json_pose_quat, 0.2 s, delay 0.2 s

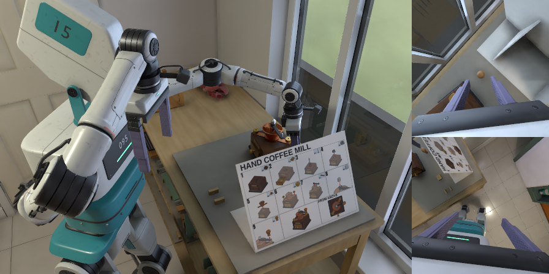R 294 -83 484, 0 0 -100, 0 -100 0, 128. L 619 428 132, 16 -1 -99, 1 -100 1, 61. Base. Camera 615 -675 1001, -25 76 -60, 96 28 -4
{"right": {"position": [0.294, -0.083, 0.484], "rotation": [0.000, -1.000, 0.000, 0.000], "gripper": 0.128}, "left": {"position": [0.619, 0.428, 0.132], "rotation": [0.004, 0.997, 0.004, 0.082], "gripper": 0.061}, "base": [0.000, 0.000, 0.000]}

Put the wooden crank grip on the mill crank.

{"left": {"position": [0.622, 0.425, 0.099], "rotation": [0.000, 0.996, 0.019, 0.087]}}
